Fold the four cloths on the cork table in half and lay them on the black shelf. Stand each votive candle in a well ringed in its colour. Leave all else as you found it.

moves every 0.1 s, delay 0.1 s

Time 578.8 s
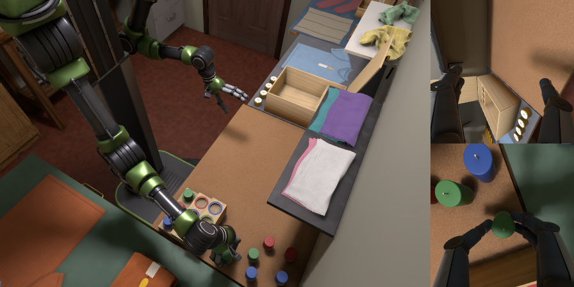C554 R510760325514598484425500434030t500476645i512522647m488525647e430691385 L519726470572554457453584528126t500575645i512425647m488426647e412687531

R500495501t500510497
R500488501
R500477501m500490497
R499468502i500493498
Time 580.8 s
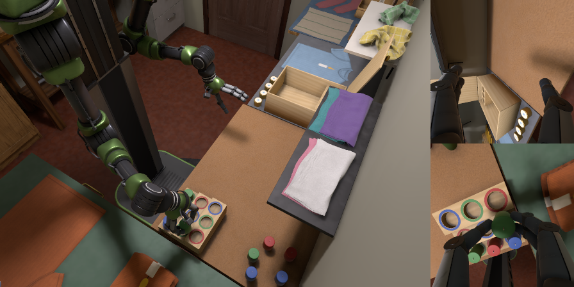C554 R473741345514598484425500434029t500476645i512522647m488524647e402701413 L519726470572554457453584528126t500575645i512425647m488426647e413687531

R496515504
hold
R500503502
hold
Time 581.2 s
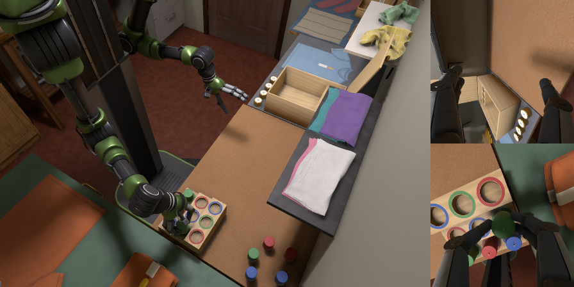C554 R470746346514598484425500434029t500476645i512522647m488524647e400701416 L519726470572554457453584528126t500575645i512425647m488426647e413687531

hold
R500501502
R500503502
R500506503
R500507502
R501508502
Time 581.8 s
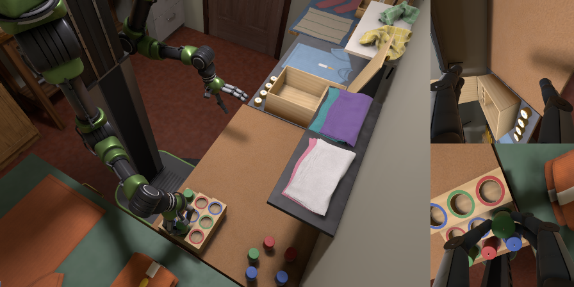C554 R470747346514598484425500434029t500476645i512522647m488524647e399701416 L519726470572554457453584528126t500575645i512425647m488426647e413687531

R501508502
R501508502
R500508502
R500508502
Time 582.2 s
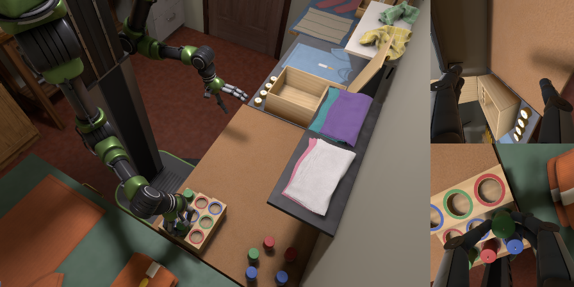C554 R470750347514598484425500434029t500476645i512522647m488524647e399701416 L519726470572554457453584528126t500575645i512425647m488426647e413687531

R500508501
R500506501
R501504501
hold
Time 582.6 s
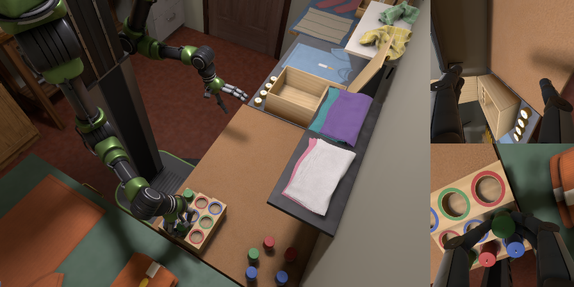C554 R470752347514598484425500434029t500476645i512522647m488524647e399701416 L519726470572554457453584528126t500575645i512425647m488426647e413687531

hold
R500502502t500509498i500493498m500492498
Rt500503499i500497499m500497499
Rt500499500i500501500m500501500
Rt500498500i500502500m500502500
Rt500497500i500504500m500503500
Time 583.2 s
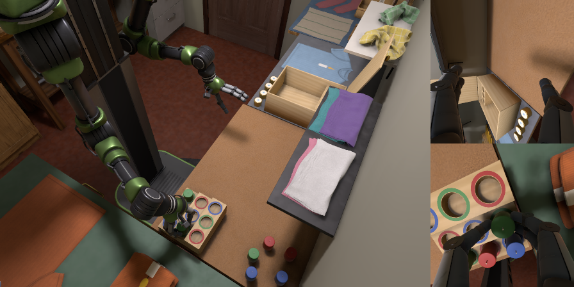C554 R470752347514598484425500434032t500475646i512522646m488525647e399701416 L519726470572554457453584528126t500575645i512425647m488426647e413687531

Rt500496500i500504500m500504500
Rt500494500i500508500m500506500
Ri500506500m500504500
hold
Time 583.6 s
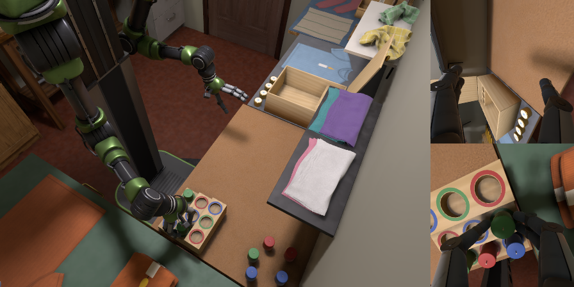C554 R470753347514598484425500434042t500470646i512528647m488530647e399701416 L519726470572554457453584528126t500575645i512425647m488426647e413687531

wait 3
R501496501
R501490501
R502481501
R504476500
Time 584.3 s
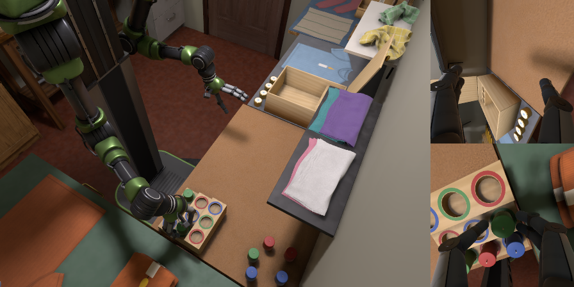C554 R470751347514598484425500434046t500468646i512531647m488531647e399701416 L519726470572554457453584528126t500575645i512425647m488426647e413687531

R511476495500502499500
R520480490499504499500
R531487483498507499500
R539492478498507499500
